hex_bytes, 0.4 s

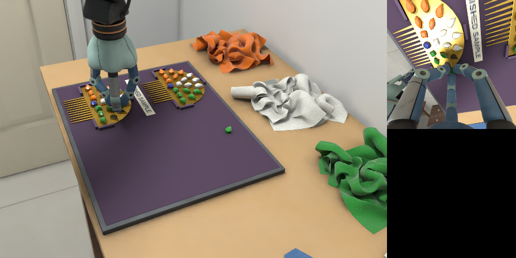R -138 479 665, 0 100 0, 93 0 -37, 9, tips 0 -12 146, 11 6 147, -11 7 146. Base. Camera 1335, 2 63 77, 100 -3 0

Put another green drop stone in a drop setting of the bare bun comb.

8C67BF8978057FFA15FFF800800800800800800800800800800800800
